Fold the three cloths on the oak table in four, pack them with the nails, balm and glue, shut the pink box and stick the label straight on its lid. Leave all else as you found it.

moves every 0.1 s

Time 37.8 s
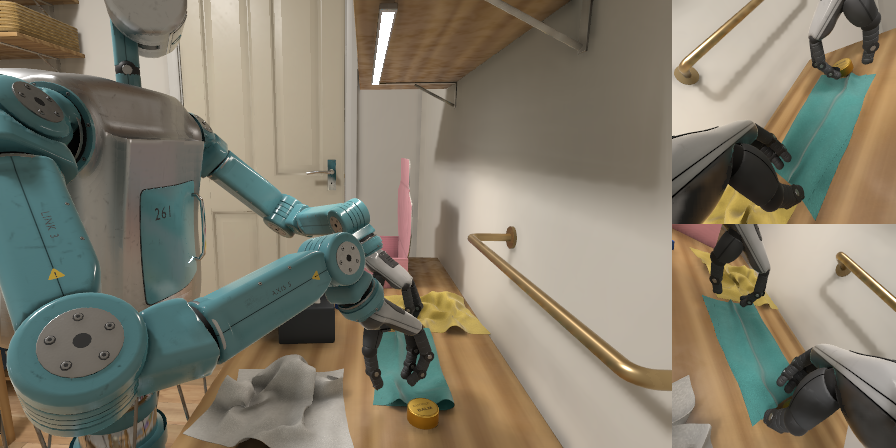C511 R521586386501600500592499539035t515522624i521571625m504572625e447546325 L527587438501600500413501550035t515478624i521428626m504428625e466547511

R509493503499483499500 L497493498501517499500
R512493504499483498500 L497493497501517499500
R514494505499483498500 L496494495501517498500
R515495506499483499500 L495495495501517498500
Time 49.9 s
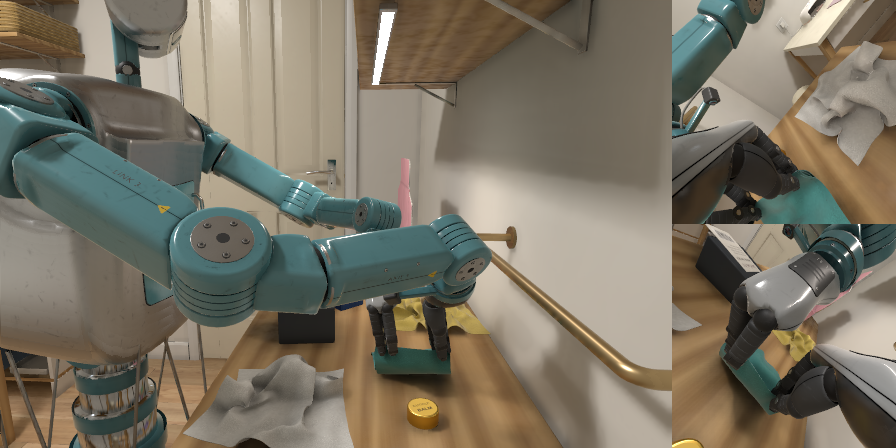C511 R541582398514599503506496600000t514538626i521550626m504550626e471532345 L519582399514599496506503600000t514466625i521452625m504450626e480536486

R499513486 L498513486
R499513486 L498513486
R500512486 L498513486
R500512485 L499513486
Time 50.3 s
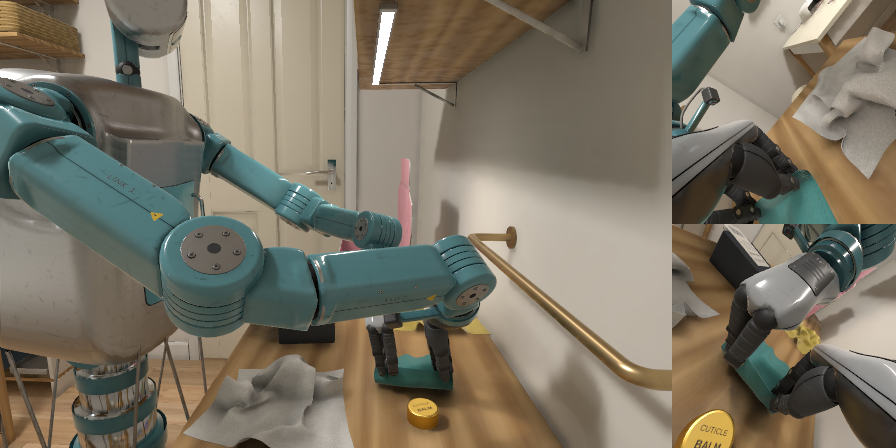C511 R540588391514599503506496600000t514538626i521551626m504550626e469534343 L518588392514599496506503600000t514466625i521452625m504450626e479537480

R499511487 L499511486
R499510488 L498510488
R500507492 L499508491
R500505495 L500506494e501498494
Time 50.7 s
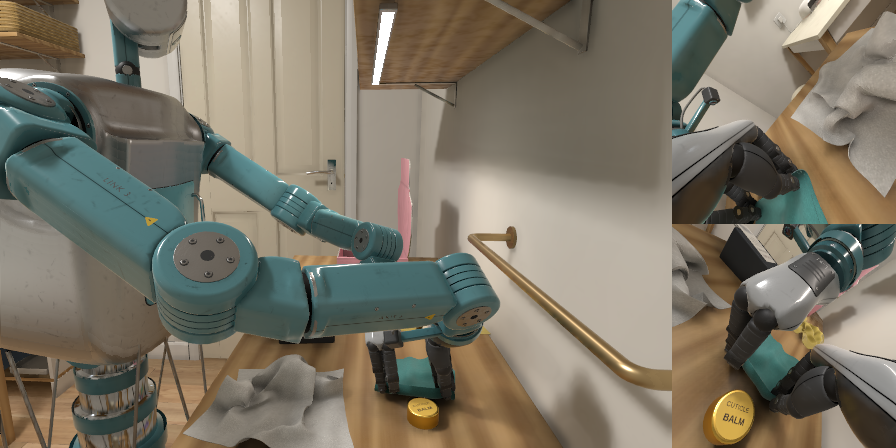C511 R540592387514599503506496600000t514538626i521551626m504550626e468535342 L518592388514599496506503600000t514466625i521452625m504450626e477538474

R501503497 Le502497498
hold
L499500500
hold
hold
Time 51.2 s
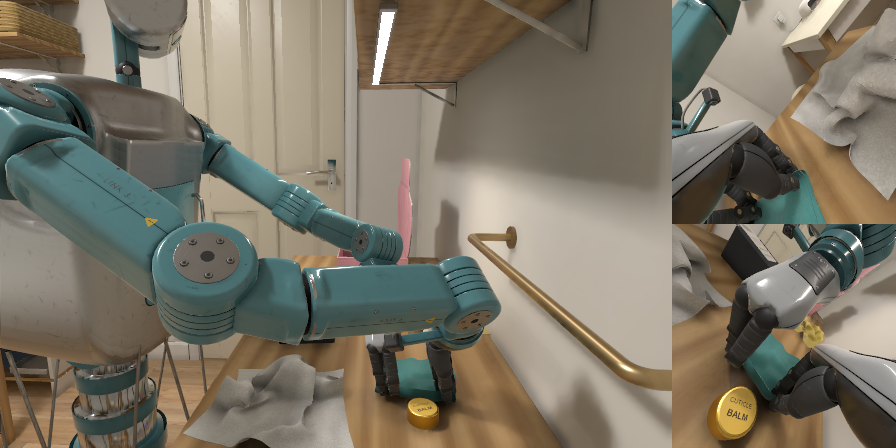C511 R540592386514599503506496600000t514538626i521550626m504550626e468535342 L518592387514599496506503600000t514466625i521452625m504450626e478537473

Rt502513496i499494498m500498499 L499501499t502486496i499505498m500504498
R500499499t501505498i500502500m500505499 L499500498t502494498i500497500m500497499e502496499
R500499498t501495499i500510500m500512500 L499500497t501502499i500486502m500488500e503494499
R500500497t501491499i500509499m500513500 L500500498t501505499i500485501m500486500e503494499
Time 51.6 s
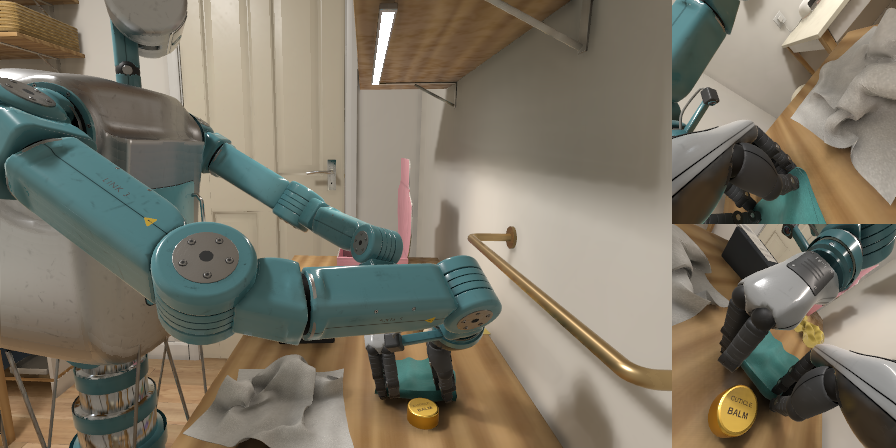C511 R540592386514599503506496600002t515538625i521554627m504555625e468535342 L518592387514599496506503600003t514465625i521448626m504445626e478536473

R500500498t500490499i500513498 L500500498t501507499i500486499m500489499e502495499
R500500498t500495500i500508500 L501499498t500504500i500493499m500496499e503495499
Le503496499
R500500498 L500500498
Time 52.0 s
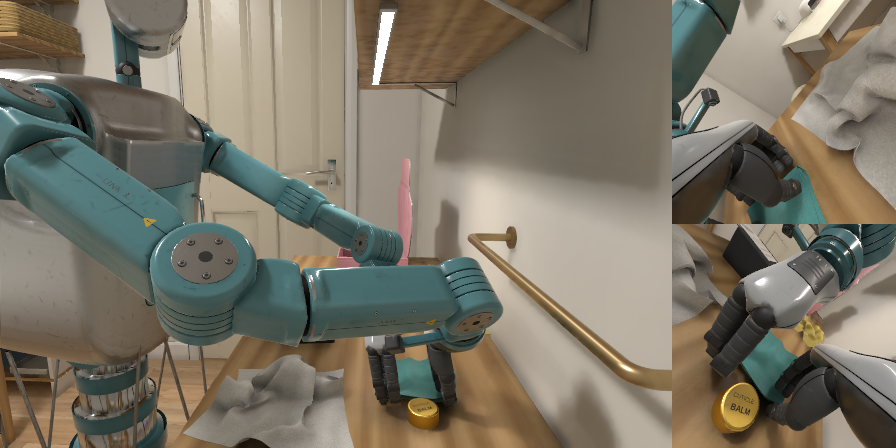C511 R540592385514599503506496600021t515529624i521565626m504564625e468535342 L518592386514599496506503600020t515471624i521435625m504436625e479534472

Ri500499500 Li500501500
hold
hold
R500497500t500498500i500502500m500502500 L500497500t500503500i500497500m500497500
R499492500t500493500i500508500m500508500 L500493500t500507500i500492500m500492500
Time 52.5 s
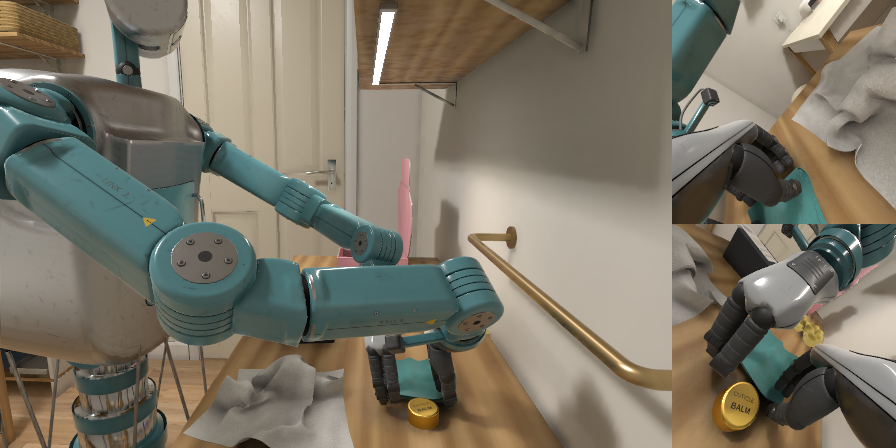C511 R540592384514599503506496600021t515529625i521565626m504565625e468535341 L518592386514599496506503600021t515471624i521435625m504435625e480534472

R500488500t500493500i500507500 L501488500
R500485500 L500485500
R500484500 L500483500e506490505
R500484500 L500484501
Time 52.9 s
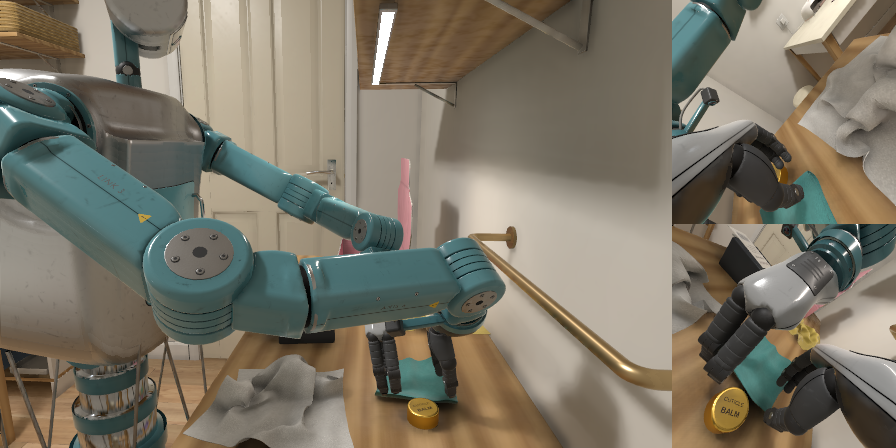C511 R540586384515599503506496600035t515522625i521572626m504572625e468534339 L518586386514599496506503600034t515477624i521428625m504428625e481531474

R500486500 L500485500
R500487500 L500487500
R500490500 L500490500
R500493500 L500494500
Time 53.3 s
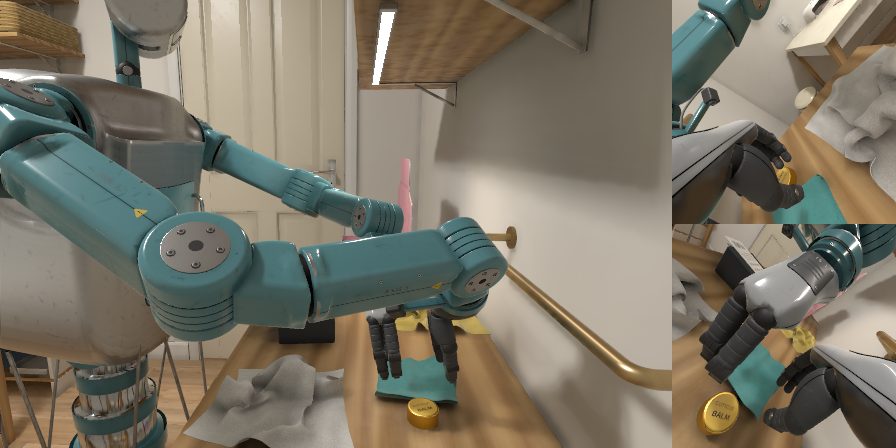C511 R540580384514599503506496600035t515522625i521572626m504572625e468532338 L518580386514599496506503600034t515478624i521428625m504428625e483528475

L500497500
hold
R500500500
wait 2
B497497500
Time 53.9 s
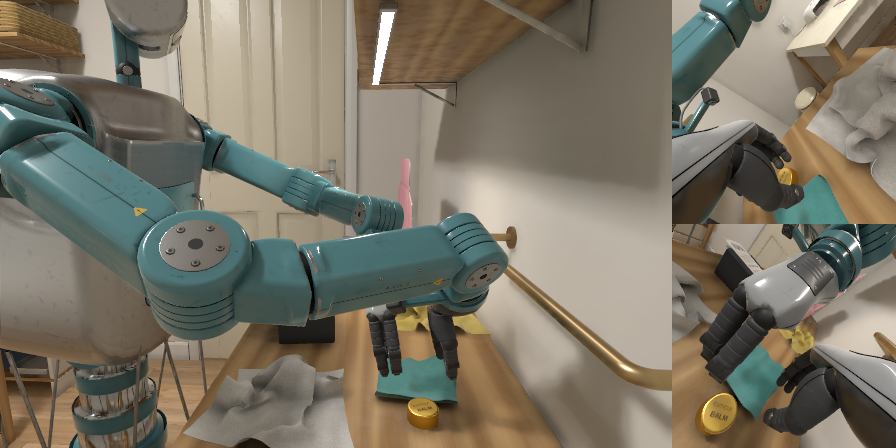C511 R540579384514599503506496600035t515522625i521572626m504572625e468532337 L518579386514599496506503600034t515478624i521428625m504428625e483528475

B491489500
B482478500
R499499498500500500500 B474468500
L499499498 B468460500
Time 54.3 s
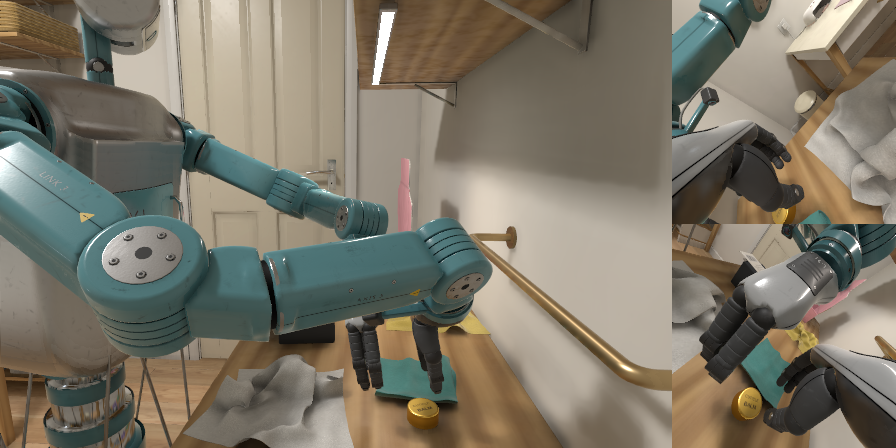C511 R531579374514599503506497600035t515522625i521572626m504572625e461531329 L508579376514599496506503600034t515478624i521428625m504428625e475528467

B464455500
B463454499
B466457499
B470463500
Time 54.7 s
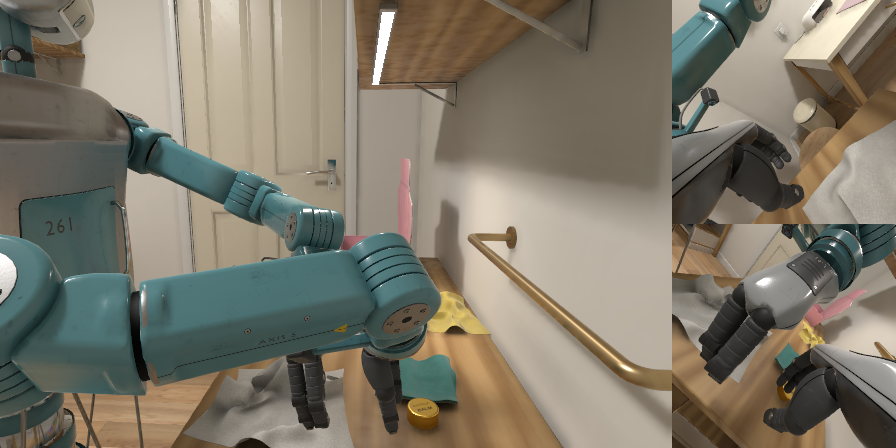C511 R515579357514599503506496600035t515522625i521572626m504572625e443531311 L493579358514599496506503600034t515478624i521428625m504428625e458528448

R501501501 B477471500
B485481500
hold
hold
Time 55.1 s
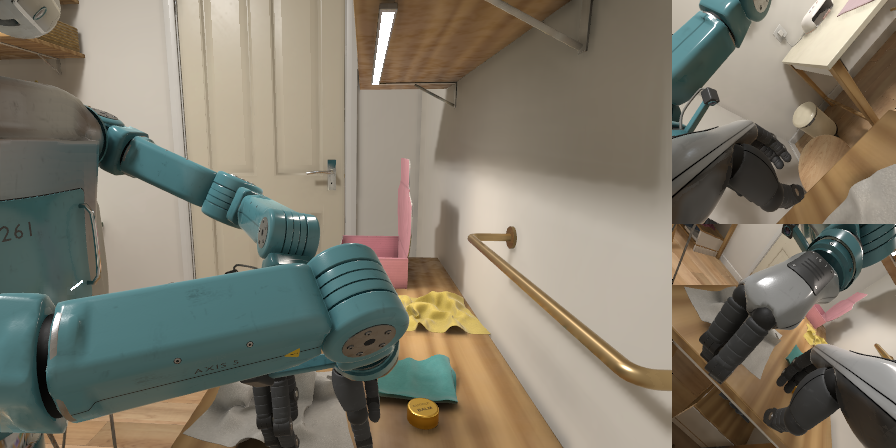C511 R508579348514599503506496600035t515522625i521572626m504572625e435532302 L485579350514599496506503600034t515478624i521428625m504428625e451528439

hold
hold
hold
hold
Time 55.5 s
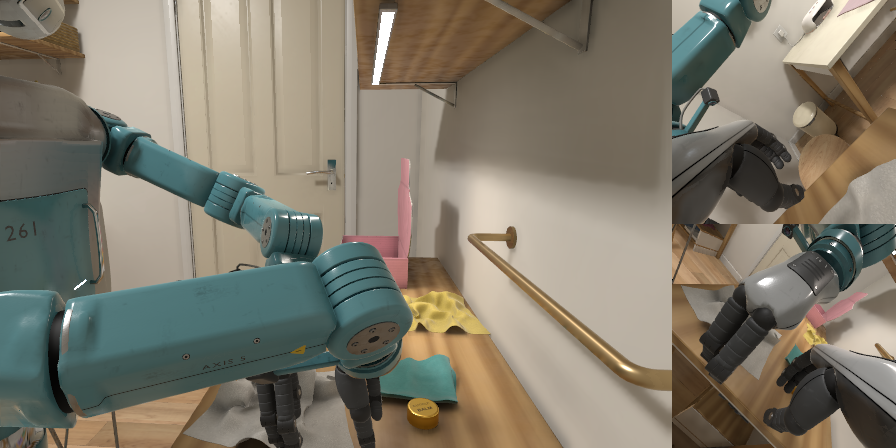C511 R508579349514599503506496600035t515522625i521572626m504572625e436531303 L486579350514599496506503600034t515478624i521428625m504428625e451528440

hold
R499499501500503500500 L501499505500496500500
R498497501500506501500 L501497511500492501500
R496496502500510501500 L502495519500488501500
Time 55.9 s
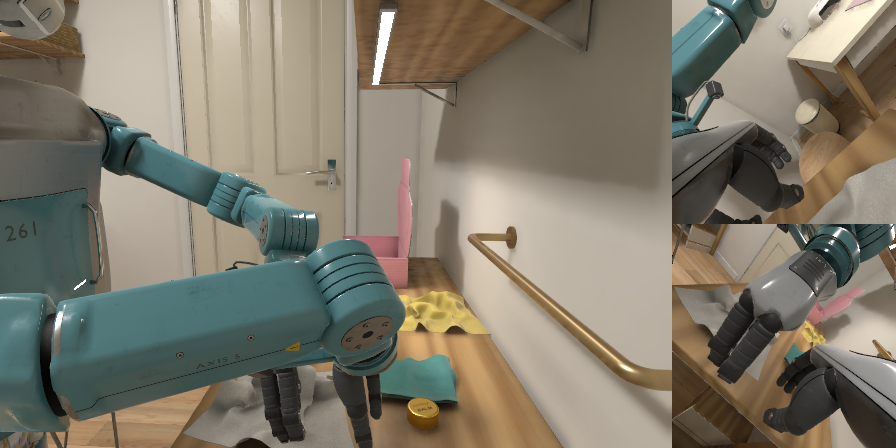C511 R507579349513599502512497599035t515522625i521572626m504572625e435532301 L486578353513599497498503600034t515478624i521428625m504428625e451528443

R496495503500512502500 L503495524500485502500
R495495503501513502500 L503495526500483502500
R495495504501514502500 L503496526499482502500
R495496504500514502500 L504497525499482502500
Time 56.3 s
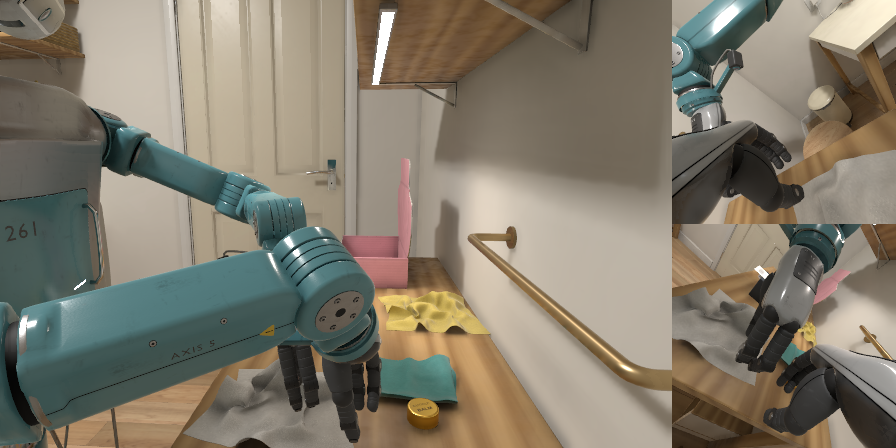C511 R506577351511599500529497596035t515522625i521572626m504572625e432534297 L487577363512599499477504597034t515478624i521428625m504428625e452529454

R495497504500514502500 L504497524500483502500
R495498505500514502500 L504498523500483502500
R495498505500514501500 L503498522500482502500
R496499505501514501500 L503499522500482502500e497500515
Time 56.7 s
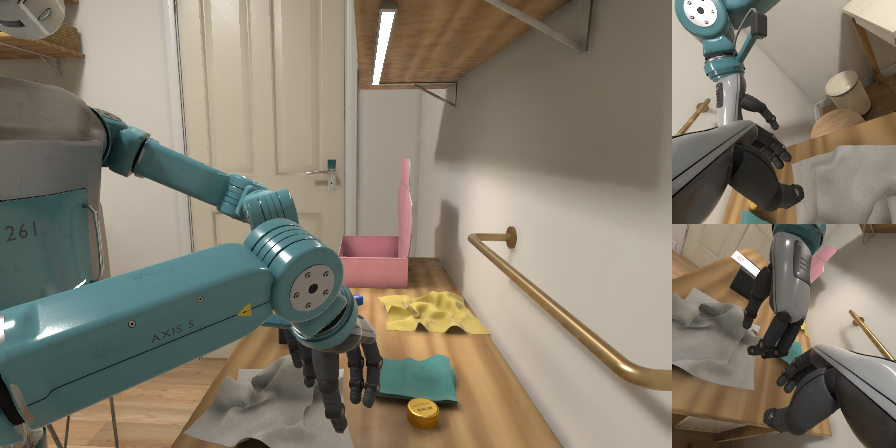C511 R503576352509600498548498588035t515522625i521572626m504572625e429535294 L488576373509600501453503588034t515478624i521428625m504428625e450530463

R496500506501514502500 L504500521500483502500
R495500506501514502500 L504500521500483502500
R495501506501514501500 L503501521499482501500
R495502506501514501500 L503501520499482500500
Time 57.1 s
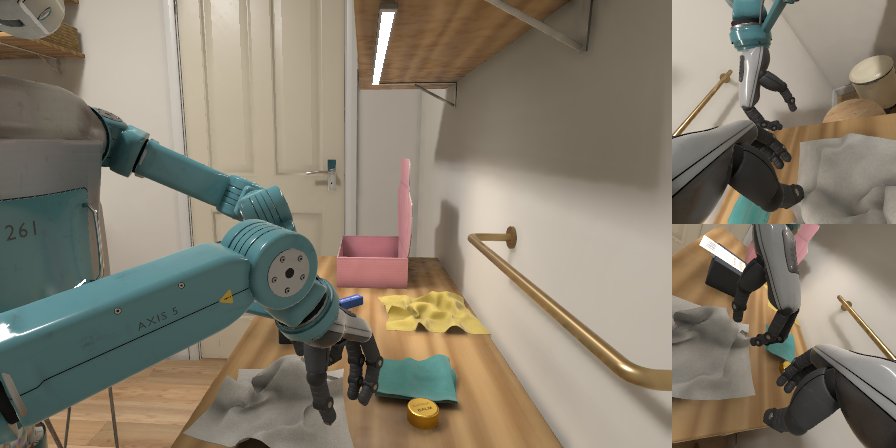C511 R501576355506600498567498574035t515522625i521572626m504572625e428537294 L490576383506600502429503570034t515478624i521428625m504428625e448531468

R495502507501513501500 L504503519499483501500
R495502508501513501500 L504504519499483501500
R495504508502514501500 L504503519499483501500
R495505509502514501500 L504504518499483501500
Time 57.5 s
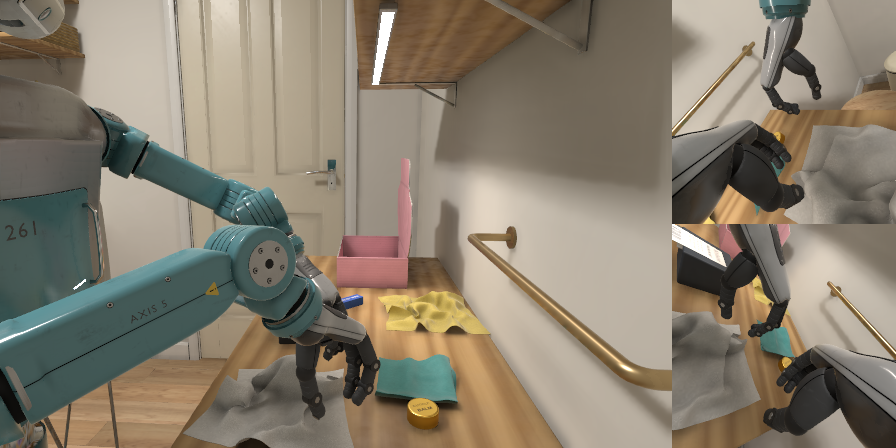C511 R499577358504600499579498561035t515522625i521572626m504572625e426540295 L491577390504600502415502553034t515478624i521428625m504428625e445534472

R495505509501514500500 L504505517499482500500
R495505509501513500500 L504506517499482500500
R495506510501513501500 L504506516499483500500e497504503
R496506509501512501500 L504506514499485501500
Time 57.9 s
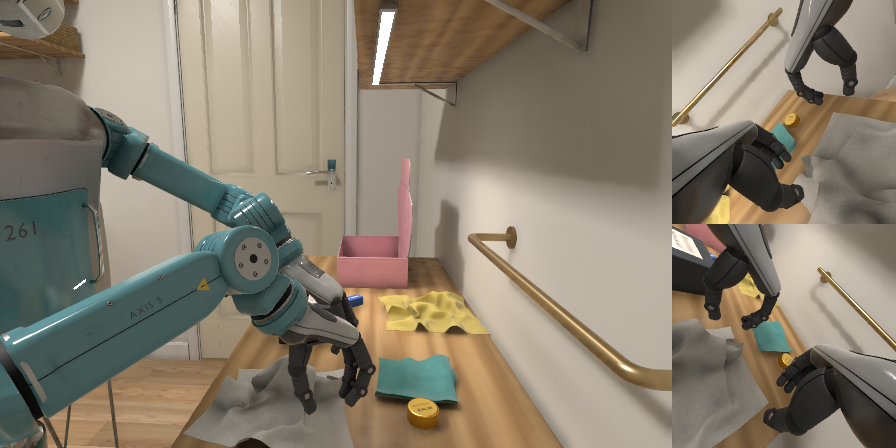C511 R497580362503600500591497542035t515522625i521572626m504572625e425544299 L493580398503600501404503527034t515478624i521428625m504428625e443537474

R497506508501511501500e501505508 L503506512499487501500
R497505506501508500500 L502505509499489500500
R498503504500506500500 L502503506500492500500
R498502502 L501502503
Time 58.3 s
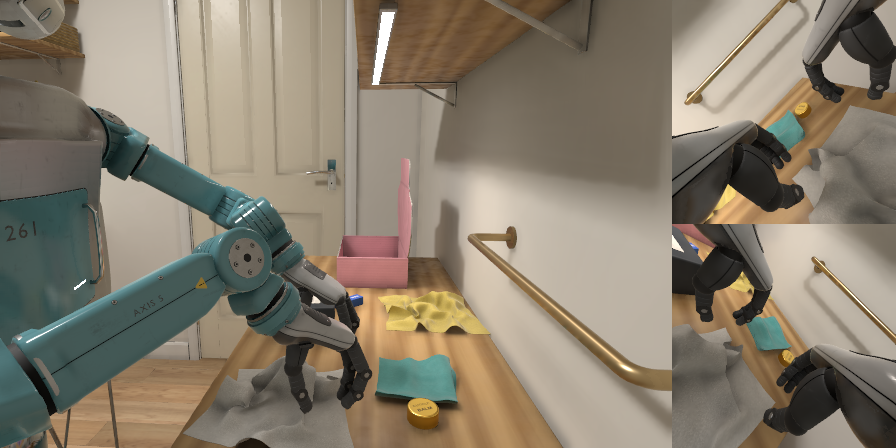C511 R496581365502600501595498531035t515522625i521572626m504572625e425546301 L494581402502600500401502513034t515478624i521428625m504428625e442538474

hold
R500500501
hold
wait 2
R501503500t500503500i500497500m500497500 L501502500t501497500i500503500m500502500
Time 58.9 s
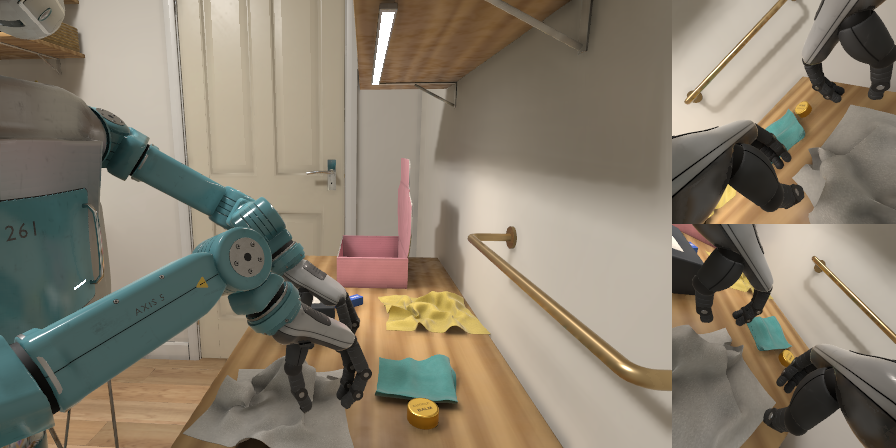C511 R496581365502600501595498532035t515522625i521571626m504572625e425546302 L494581402502600500401502513034t515477624i521428625m504428625e442538474

R502506500500501500500t500505499m500499499 L502505501t501496500i500502500m500501500
R503509500t501512498i500493499m500497499 L503509502t501487497i500507498m500503499
R503511499500501500500t500502500i500498500m500499500 L504512502t500499500i500501500m500500501
R503513499500502500500t500505499i500496499m500497500 L503513502t500494498i500505499m500503499
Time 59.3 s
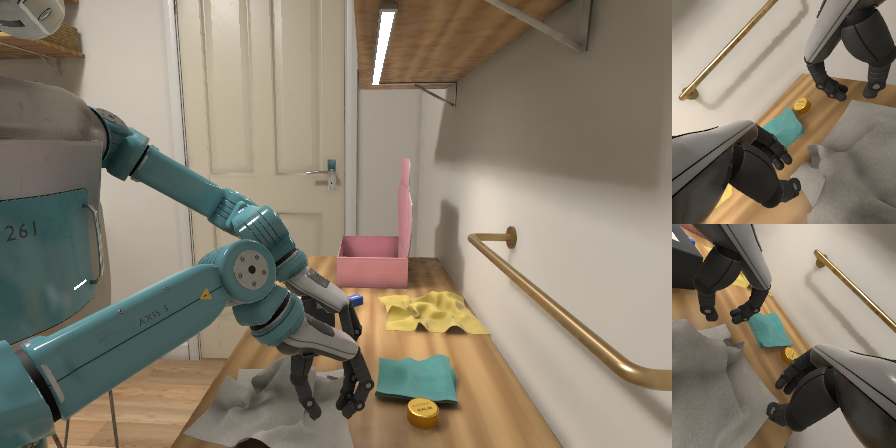C511 R497585365502600501595498530023t516530624i521566625m504569625e425547303 L496585402502600500401502513024t515470623i521433625m504430625e442540474

R502513500t499495501i500502500m500499501 L502513501t500505501i500499501m500501500
R501513500500501500500 L501513501m500502500
R500513500500501500500 L500513500
R500512500 L500512500i500499500
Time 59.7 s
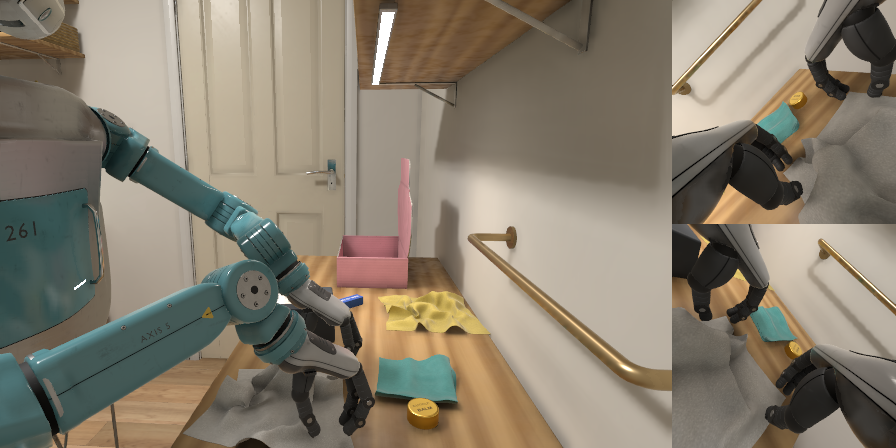C511 R497591365502600500596498528027t515526624i521568625m504568626e423549304 L496591403502600500401502513026t515474624i521432625m504432625e440542474

R500510500 L500510500
R500508500 L500508500
R500506500 L500506500
hold
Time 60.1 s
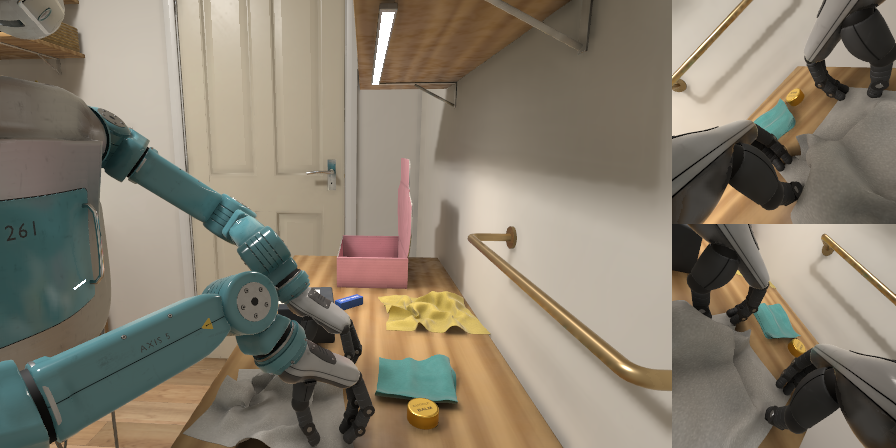C511 R497593365502600501596498528028t515525624i521568625m504568626e423550305 L496594403502600500401502513027t515474624i521432625m504432625e439543473

hold
Rt501506500i500496500m500494500 Lt500496500i500504500m500505500
hold
Ri500496500m500494500 Li500505500m500505500
Rt500505500i500496501m500494500 Lt500496500i500505500m500505500
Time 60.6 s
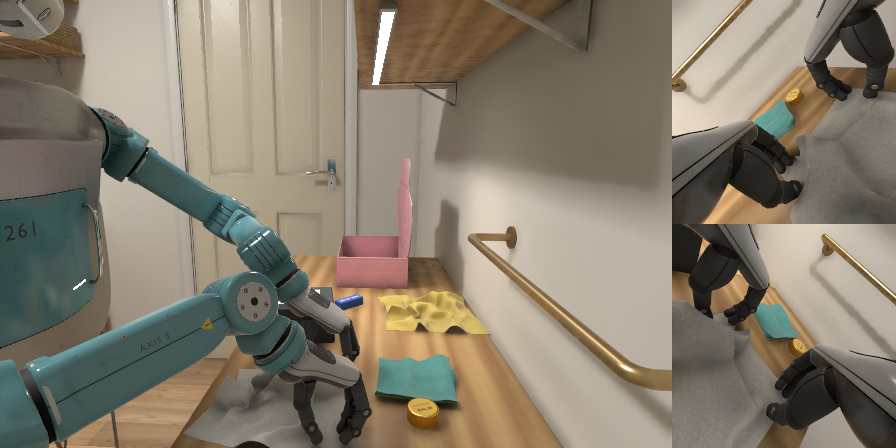C511 R497593365502600501596498528019t515530624i521564625m504563626e423550305 L496594403502600500401502513021t515472624i521435625m504436625e439543473

Rt500504500i500496500m500494500 Lt500496500i500505500m500505500
Rt500505500i500494500m500494500 Lt500496500i500505500m500505500
Rt500505500i500494500m500494500 Lt500495500i500505500m500505500
Rt500505500i500495500m500494500 Lt500495500i500505500m500505500
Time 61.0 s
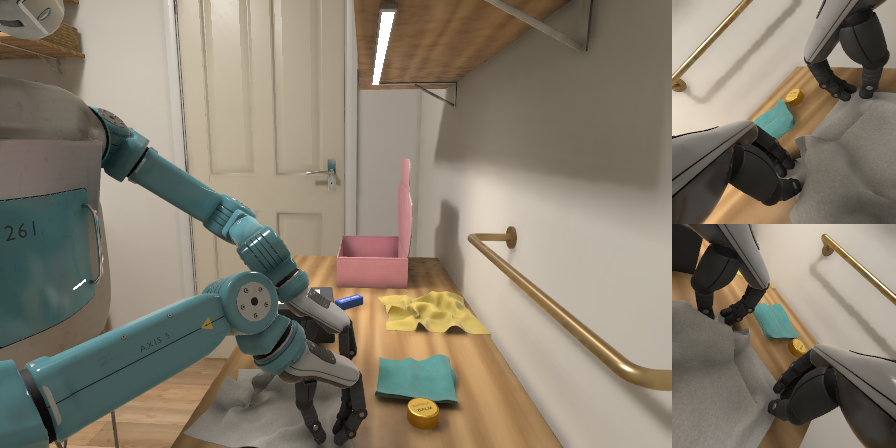C511 R497593365502600501596498528007t515535625i521558626m504555626e423550305 L496593402502600500401502513012t515469625i521442626m504443625e439543473

Rt500506500i500494500m500494500 Lt500494500i500505500m500505500
Rt500506499i500494499m500493499 Lt500494500i500506500m500505500
Rt500506499i500494499 Lt500493500i500506500m500505500
Rt500505500i500493499 Lt500493500i500506499m500505500
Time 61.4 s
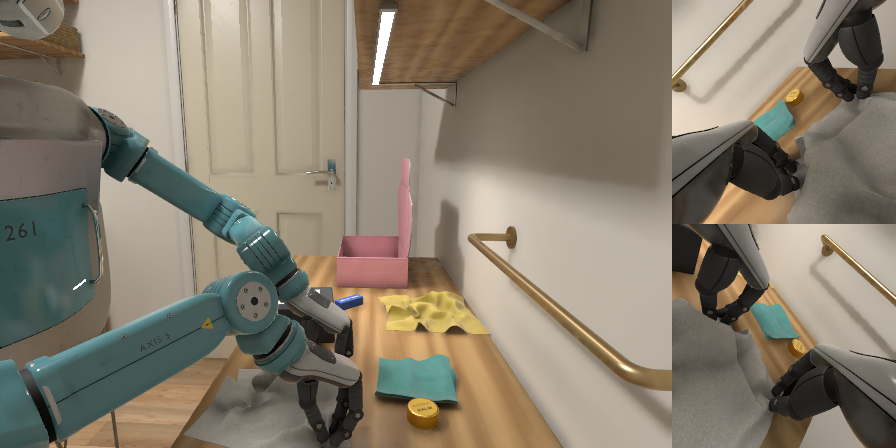C511 R497593365502600501596498528000t515537625i521553626m504550626e423550305 L496593402502600500401502513001t515465625i521448626m504449626e439543473

Rt500503499m500498499 Lt500492499i500505498m500504499
Rt500508497i500496498m500496498 Lt500490499
Rt500513496i499495498m500494498 Lm500502500
Rt501516495i499494497m500494497 Lt501490497i499503499m500502499
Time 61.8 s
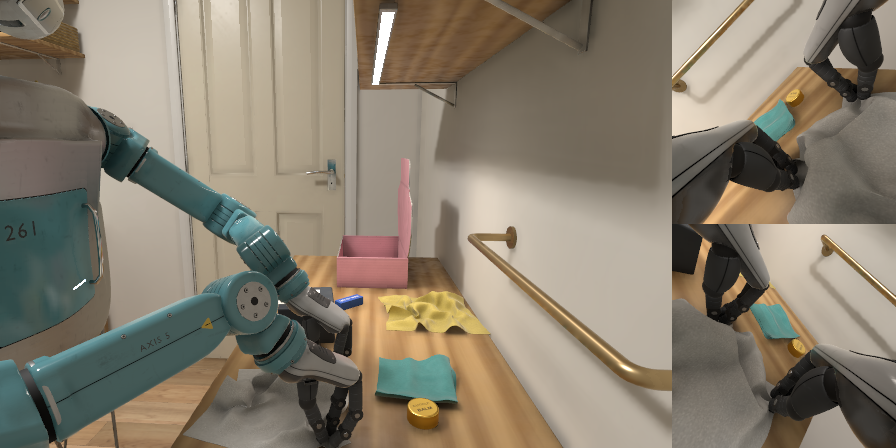C511 R497593365502600501596498528000t515536626i521549625m504549626e423550305 L496593402502600500401502513000t514463627i522450625m504452626e439543473

Lt501486495i499506498m500504498
Rm501495497 Lt502486495i499507498
R500503499
Li499507497
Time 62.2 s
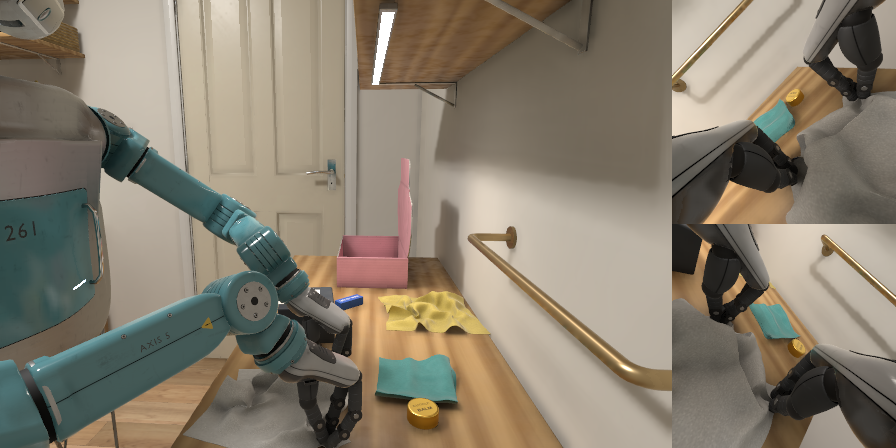C511 R497593365502600501596498528000t515537626i521548625m504547625e423550305 L496593402502600500401502513000t514459625i521452625m504453625e439543473

hold
hold
R500500499 L500499501t502488496i499506498m501503499
R500496499 L500495501
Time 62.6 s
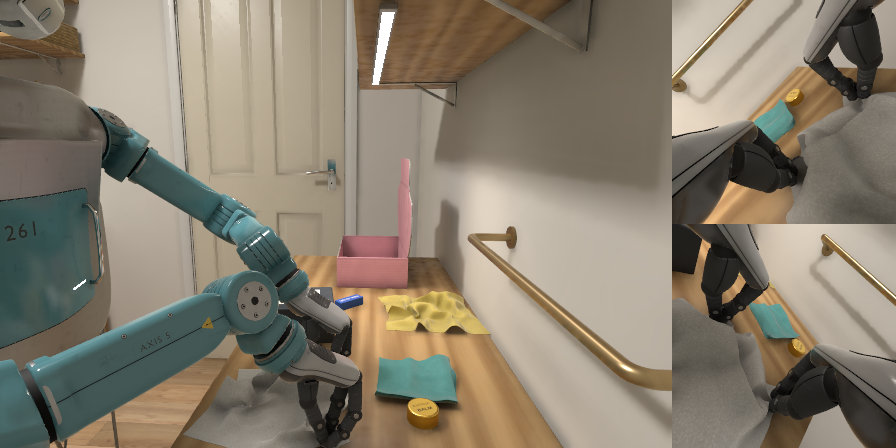C511 R497593365502600501596498528000t515537625i521548625m504547625e423550305 L496593403502600500401502513000t513459625i521453625m504453625e439543473

R500490500 L501490501
R500486500 L501486501m500504498e505492504
R500485500500501500500 L501484502500502501500
R500485499500502501500 L501484502500503501500
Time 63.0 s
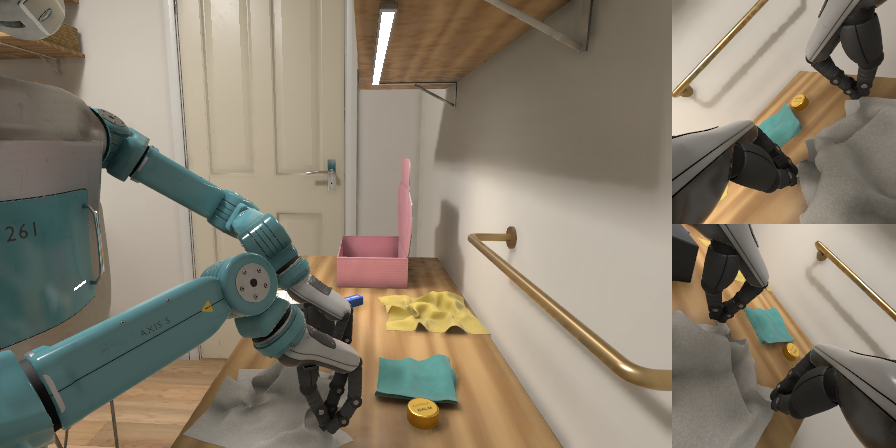C511 R497588365502600501596498527000t513540625i521546624m504546625e424549304 L496587403502600500401502515000t513459625i521453625m504453625e441540474

R500484499500502501500 L502485502500504501500t502498500i500498501m500497500
R500485498500502501500t502503500i500504502m500504501 L502486503500504501500i500497501
R500487497500502501500 L502487503500503501500m500497500
R500489497500502501500m500503500 L502489502500503501500t501497499
